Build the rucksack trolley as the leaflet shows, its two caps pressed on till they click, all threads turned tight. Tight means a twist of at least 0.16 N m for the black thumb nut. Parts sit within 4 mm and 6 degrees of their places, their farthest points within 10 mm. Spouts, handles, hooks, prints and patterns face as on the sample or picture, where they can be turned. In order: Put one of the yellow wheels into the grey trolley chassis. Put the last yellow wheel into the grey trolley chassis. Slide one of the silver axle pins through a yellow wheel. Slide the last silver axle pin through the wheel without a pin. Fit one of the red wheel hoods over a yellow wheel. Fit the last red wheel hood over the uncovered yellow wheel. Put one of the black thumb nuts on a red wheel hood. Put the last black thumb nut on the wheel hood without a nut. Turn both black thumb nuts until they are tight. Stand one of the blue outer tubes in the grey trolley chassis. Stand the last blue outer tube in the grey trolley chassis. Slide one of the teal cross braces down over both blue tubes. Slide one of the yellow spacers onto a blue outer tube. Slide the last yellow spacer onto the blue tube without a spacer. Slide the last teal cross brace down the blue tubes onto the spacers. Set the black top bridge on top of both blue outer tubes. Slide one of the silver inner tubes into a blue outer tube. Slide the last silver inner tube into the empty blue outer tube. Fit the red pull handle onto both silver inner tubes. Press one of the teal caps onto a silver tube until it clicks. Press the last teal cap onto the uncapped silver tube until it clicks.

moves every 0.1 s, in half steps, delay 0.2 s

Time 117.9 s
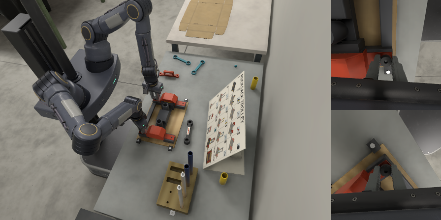C554 R443765411500600500451500587022e414671347 L460765466500600500418500557022e460629482

R497498501500598500500 L502498501500610500500
R497498501500598500500e489526495 L502498501500610500500
R497498501500598500500 L502498501500608500500
R497498501500598500500e486532493 L502498501500610500500
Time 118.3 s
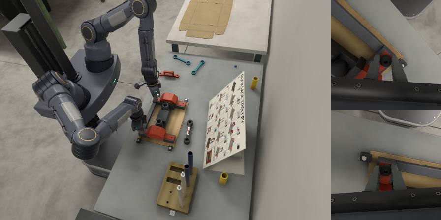C554 R443765411500600500509500600022e412675346 L460765466500600500473500596022e463631489

R497498501500598500500 L502498501500608500500
R496498503500598500500 L502498501500610500500
R498498504500598500500e489532499 L502498501500608500500
R498498504500596500500 L502498501500608500500
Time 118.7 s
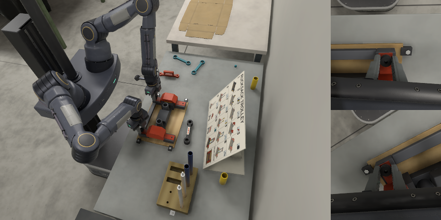C554 R443765411500600500577500563022e410682344 L460765466500600500557500582022e466634497

R498498504500598500500 L502498501501610498500
R499498502501598498500e483536498 L502498501501610498500
R499498502501572498500 L502498501501580498500
R499498502501536498500 L502498501501540498500
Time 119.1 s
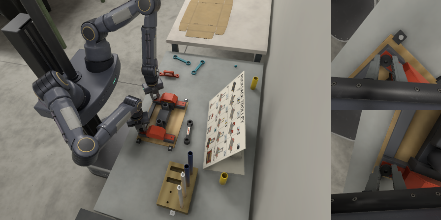C554 R442765411500600500600500508022e408687344 L460765466500600500596500528022e467635499

hold
hold
R499498502501500498511 L502498501501498498511
hold
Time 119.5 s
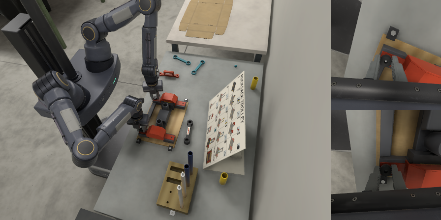C554 R442765411500600500599500484022e406691344 L460765466500600500600500500022e468636501

hold
hold
hold
hold
L497498501500498500500
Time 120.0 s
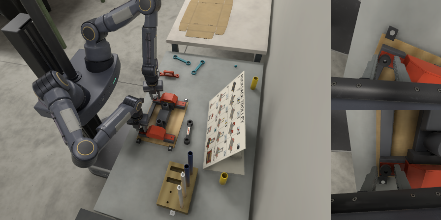C554 R443765411500600500599500484033e406691344 L460765466500600500600500500033e468636500

R497500501500472500500 L497498501500470500500
R497500501500428500500 L497500501500428500500
R499498502500396500500e517464502 L497500501500396500500
R499498502498388499500 L497500501500388500500
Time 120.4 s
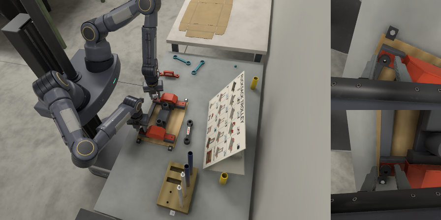C554 R442765411500600500599500490033e406690344 L460765466500600500600500507033e468636500

R499498502498386499500e514470503 L497498501500386500500
R499498502500386500500 L497498501500386500500e496494487
R498498499500386500500 L497498501500386500500
R498498499500386500500 L499500502500386500500
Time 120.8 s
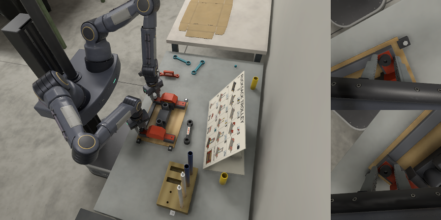C554 R442765411501600500579500561033e409682344 L460765466500600500567500574033e466634497

R499498502500386500500e514468507 L500498500500386500500
R499498502500386500500 L499498502501386498500e488490471
R497498501500384500500 L497498501501384498500
R497498501500384500500e513474509 L497500501500384500500e490494479
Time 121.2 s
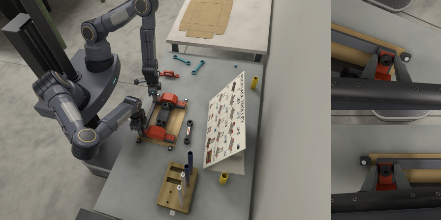C554 R442765411500600500501500600033e413674346 L460765466500600500484500599033e464632491

R499498502500384500500 L499498502500384500500e482490461
R499500502500388500500 L499500502500388500500
R500498500500386500500e510476507 L498498499500388500500
R498498499500386500500 L497500501500386500500
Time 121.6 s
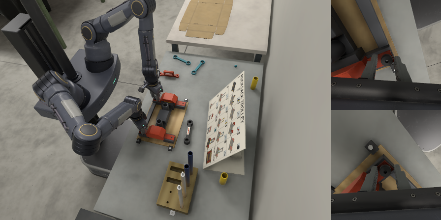C554 R442765411500600500435500576033e415670347 L460765466500600500423500564033e462630486

R499498502500388500500 L497500501500388500500
R499500502500388500500e511478510 L497500501500388500500
R499498502500388500500 L499498502500388500500
R498498499500386500500e508484511 L499498502500388500500
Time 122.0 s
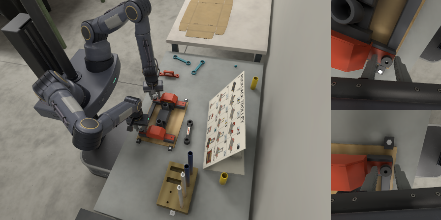C554 R442765411500600500400500496033e418664350 L460765466500600500402500478033e457628476

R497498501498386499500 L498500504500390500500
R499500502500386500500e507486508 L497500501500388500500
R499498502500386500500 L497498501500386500500
R500498500500388500500e505486507 L498498499500388500500
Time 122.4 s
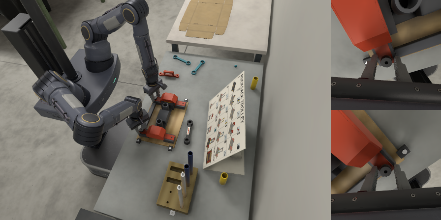C554 R442765411500600500434500425033e419660352 L460765466500600500448500415033e455628473

R499498502500388500500 L497498501500388500500
R497500501500384500500e506488510 L499500502500386500500
R497500501500416500500 L499500502500418500500
R499498502500456500500 L499498502500458500500
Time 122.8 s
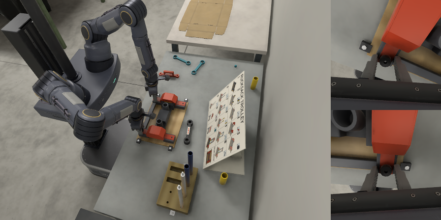C554 R443765411500600500507500400033e421657354 L460765466500600500525500403033e453628470

hold
hold
R497500501498502499467 L498500499500502500467
hold
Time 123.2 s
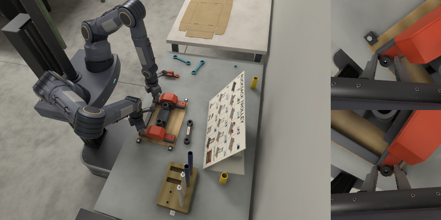C554 R443765411500600500536500407033e421656355 L460765466500600500552500414033e453628470

R497498501500500500500
hold
hold
hold
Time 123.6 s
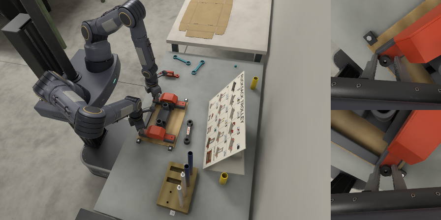C554 R442765411500600500535500406022e421656355 L460765466500600500551500414028e453628469

hold
R499498502500526500500 L500498500498526499500
R499498502500568500500e493512487 L500498500498566499500
R499498502500600500500 L500498500498594499500
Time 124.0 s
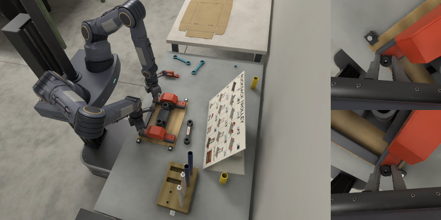C554 R442765411500600500535500406022e421656355 L460765466499600501550501414022e453628470

R499498502501608498500 L500498500498602499500
R499498502501610498500e492514489 L500498500498604499500
R499498502501612498500 L500498500498606499500
R499498502501610498500e487522482 L500498500498604499500
